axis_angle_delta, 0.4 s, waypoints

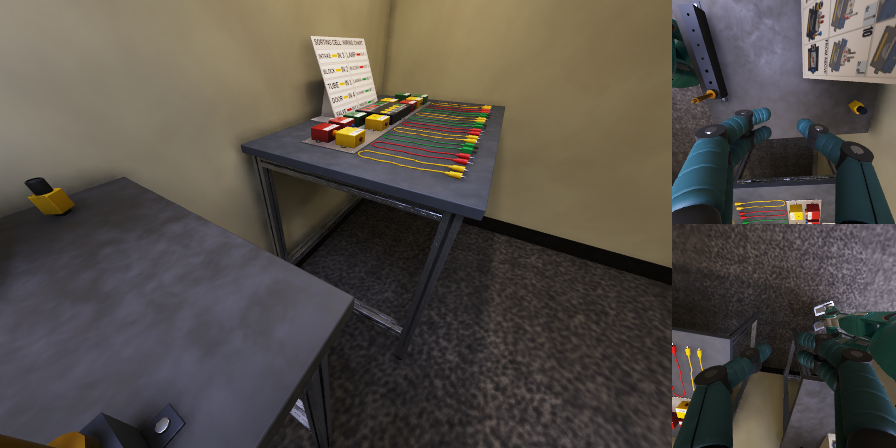R 328 -328 274, 0 -1 -100, -95 31 0, 28, tips 0 -23 146, 12 22 147, -12 22 147. L 328 331 277, -1 -1 -100, 64 77 -1, 28, tips 0 23 146, 12 -22 147, -12 -22 146. Base. Head 0 38. Camera 196 -1 234, 79 0 -61, 0 -100 0

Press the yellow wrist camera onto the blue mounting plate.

right position: -0.2 0.1 0.1; rotation: -0.82 -0.58 0.02 0.1; gripper: 2.7; thumb: 0.0 0.0 0.0; index: 0.0 0.0 0.0; middle: 0.0 0.0 0.0
left position: -0.2 0.1 0.0; rotation: -0.45 -0.89 0.06 0.2; gripper: 2.8; thumb: 0.0 0.0 -0.1; index: 0.0 0.0 0.0; middle: 0.0 0.0 0.0
base: 2.8 -2.2 -2.3
head: 0.1 0.0
